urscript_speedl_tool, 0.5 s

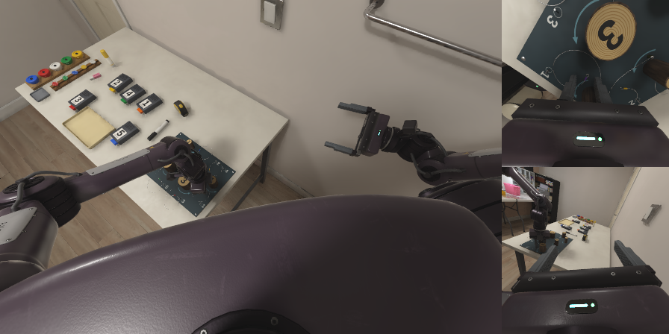R 247 441 343, -92 7 39, 34 -37 86, 110. L -192 744 259, 0 100 0, -4 0 100, 34. Base. Camera 762, 0 90 43, 100 0 0

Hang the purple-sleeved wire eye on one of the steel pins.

speedl(in_tool([0.000, 0.000, 0.000, 0.00, 0.00, 0.00]), a=5) # right
rq_move(0) # right
speedl(in_tool([0.000, 0.010, 0.000, 0.00, 0.00, 0.20]), a=5) # left
rq_move(255) # left
set_base([0.000, 0.000, 0.000])
